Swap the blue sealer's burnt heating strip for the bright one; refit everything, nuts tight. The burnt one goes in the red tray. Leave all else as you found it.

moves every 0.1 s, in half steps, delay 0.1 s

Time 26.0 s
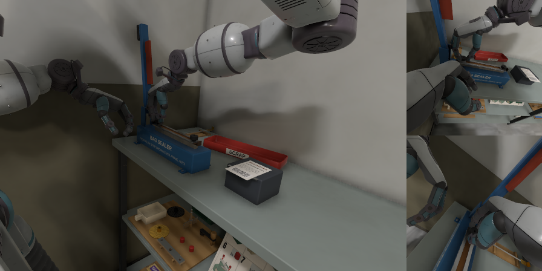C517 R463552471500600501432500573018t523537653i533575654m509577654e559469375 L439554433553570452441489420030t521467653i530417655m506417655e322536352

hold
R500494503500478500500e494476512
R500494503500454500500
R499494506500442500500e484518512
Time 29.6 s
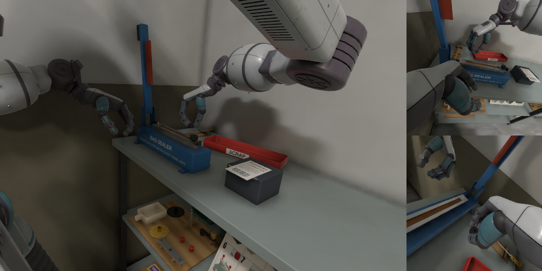C517 R497560478500600499414500550018t521539653i534575655m509578655e559491364 L438554433553570452441489420030t521467653i530417655m506417655e322536352

R500576500502520499500e491534484
R497558500502510499500m500492496
R497538500
R497524500t501511497i499496499m500493497
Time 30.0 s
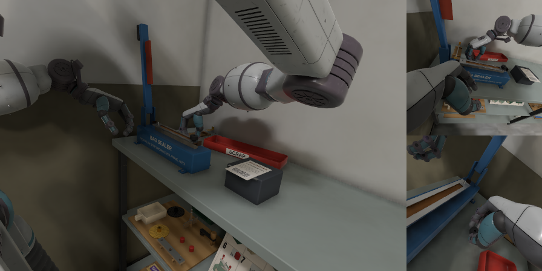C517 R497574478500600499421500561018t521539653i534575654m509578654e557497362 L439554433553570452441490420030t521467653i530417655m506417655e322536352

R500512500t500509498i499497500m499494498
R500504500
Rt500505499i500498500m500496499
Rt500501500i500499500m501499500
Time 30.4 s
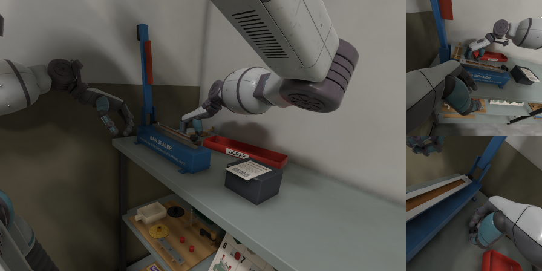C517 R497576478500600500420500561018t521538653i533576655m509578654e556498362 L438554433553570452441489420030t521467653i530417655m506417655e322536352

Rt501500500i500500499m501500500
Rt500500499i500501499m500501499
Rt500500499i500502499
Rt500499500i500502500m500502500
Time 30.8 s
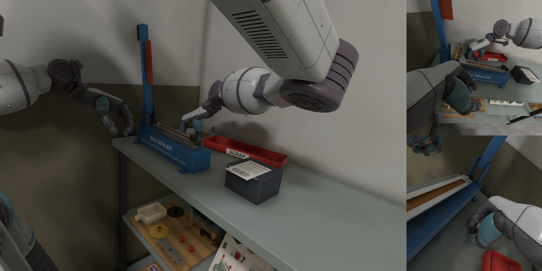C517 R497577478500600500420500560021t521537653i534577654m509579654e557498362 L438554433553570452441489420030t521467653i530417655m506417655e322536352

Rt500496500i500505500m500505500
Rt500493500i500507500m500507500
Rt500495500m500505500
Rm500501500
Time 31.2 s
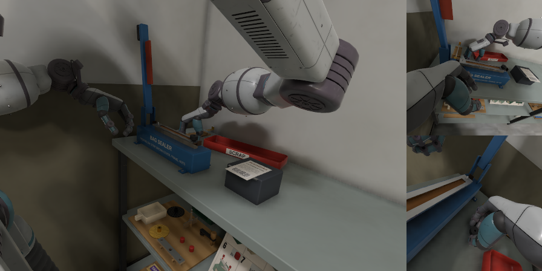C517 R497577478500600500420500560032t521532653i534582654m509585654e557498362 L438554433553570452441489420030t521467653i530417655m506417655e322536352

hold
hold
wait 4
R500492500
R500482500500502500500
